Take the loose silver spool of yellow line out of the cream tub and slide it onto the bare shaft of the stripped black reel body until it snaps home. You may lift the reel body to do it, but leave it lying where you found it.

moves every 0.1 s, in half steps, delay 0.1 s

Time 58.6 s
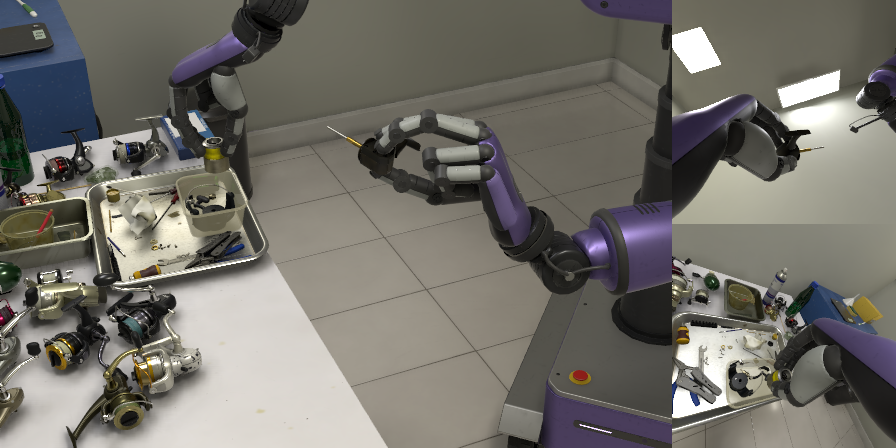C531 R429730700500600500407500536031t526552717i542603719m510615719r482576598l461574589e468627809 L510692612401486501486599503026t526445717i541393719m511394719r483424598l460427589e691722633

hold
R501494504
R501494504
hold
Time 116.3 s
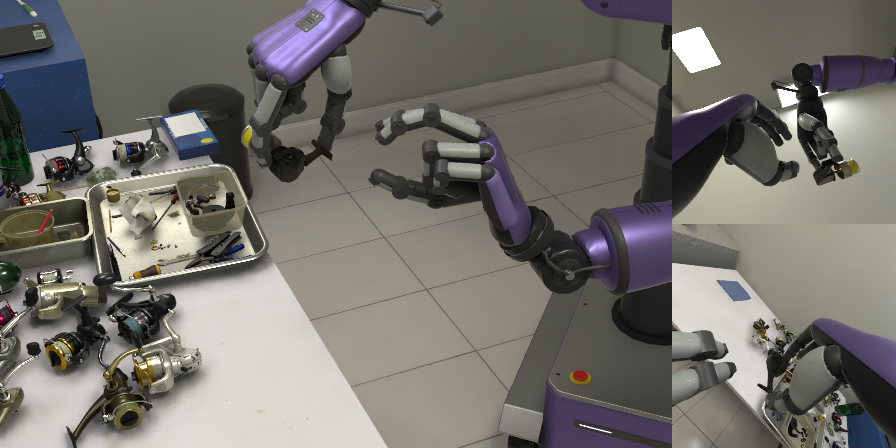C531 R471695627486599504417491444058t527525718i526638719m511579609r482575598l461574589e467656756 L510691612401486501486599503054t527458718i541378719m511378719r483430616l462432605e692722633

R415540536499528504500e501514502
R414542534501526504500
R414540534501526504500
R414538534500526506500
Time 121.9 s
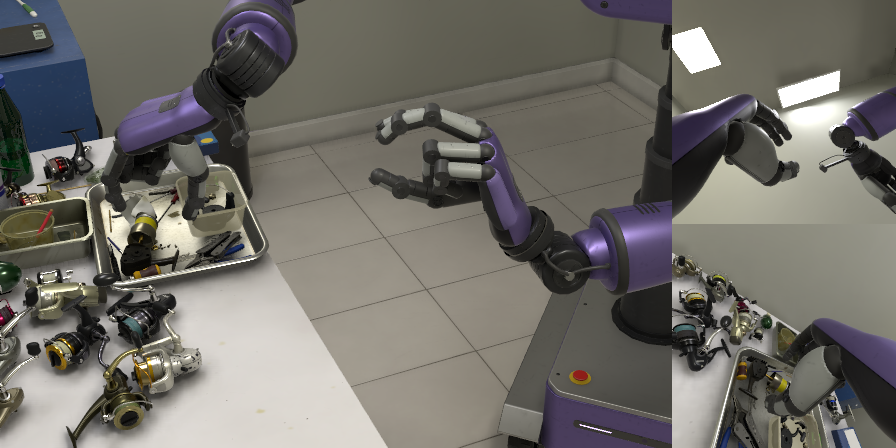C531 R408732654484598514401484503065t526519717i526644719m511576628r482572610l463568602e467666767 L510691612401485501485599502054t527458718i541378719m511378719r483430616l462432605e691722633

R520450516r500499503l500500501
R507482506r500499502
R499502502r500499502
hold
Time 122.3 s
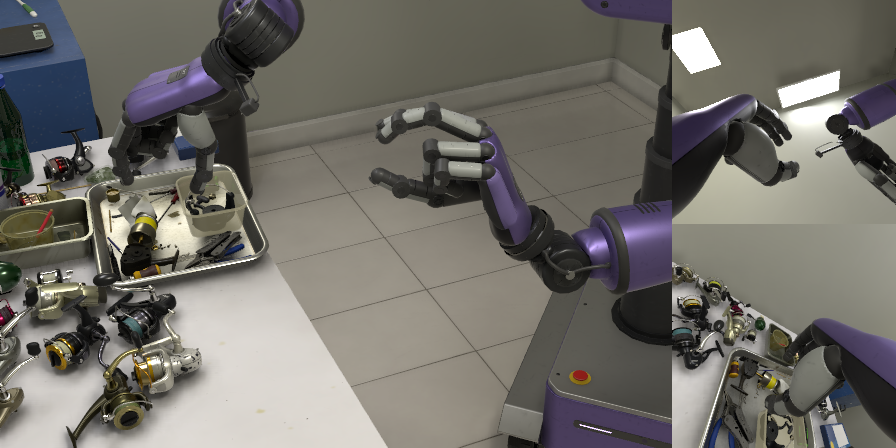C531 R411724657485598514401485503064t526520717i526644719m511576629r482571614l462568604e466663771 L510691612401486501486599502054t527458718i541378719m511378719r483430616l462432605e691722633

Rr500499501
hold
R501496502
hold
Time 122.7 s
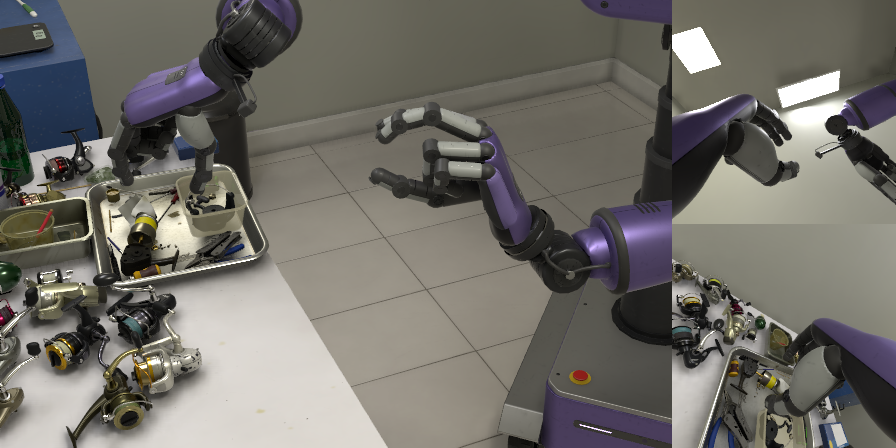C531 R411724657486598515401485504064t526520717i526644719m511576629r483570616l462568604e466663770 L510691612401486501486599502054t527458718i541378719m511378719r483430616l462432605e692722633

hold
hold
hold
hold
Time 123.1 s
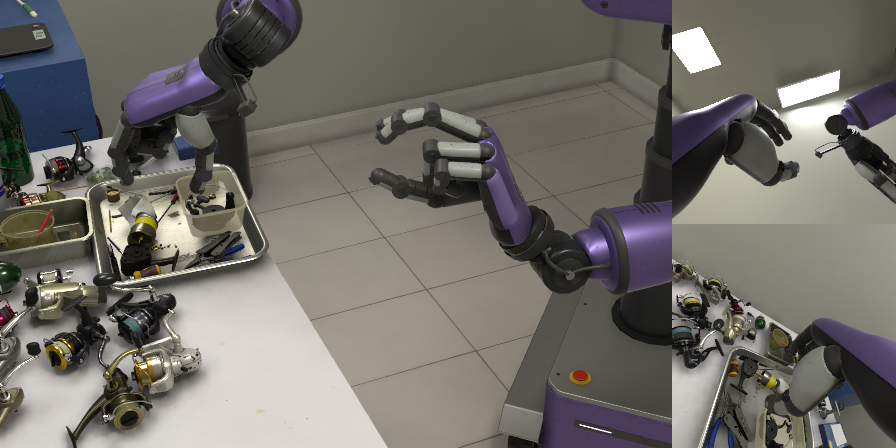C531 R411723657486598515401485503064t526520717i526644719m511576629r483570616l462568604e466663770 L510691612401486501486599502054t527458718i541378719m511378719r483430616l462432605e692722633

hold
hold
hold
hold
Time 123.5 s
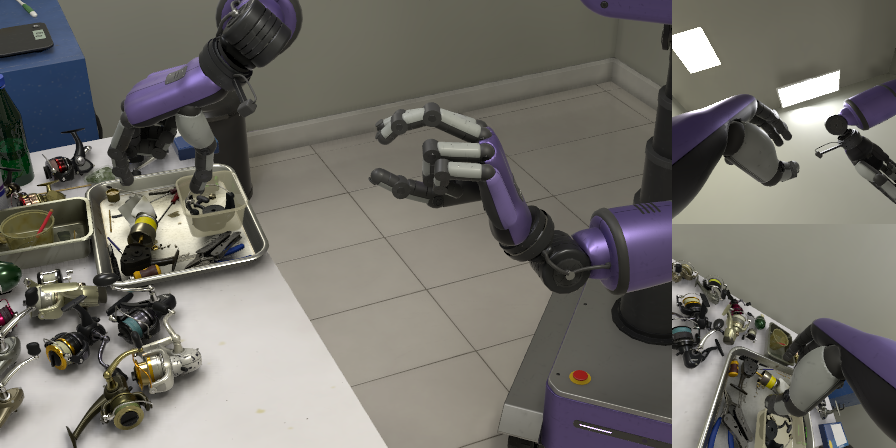C531 R411723657486598515401485504064t526520717i526644719m511576629r483570616l462568604e466663770 L510691612401486501486599502054t527458718i541378719m511378719r483430616l462432605e692722633

hold
hold
hold
hold
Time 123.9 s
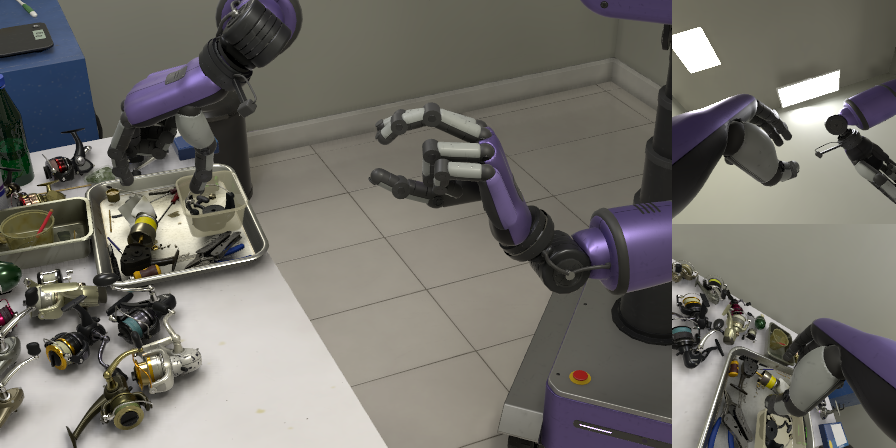C531 R411723657486598515401485503064t526520717i526644719m511576629r483570616l462568604e466663770 L510691612401486501486599502054t527458718i541378719m511378719r483430616l462432605e692722633

done
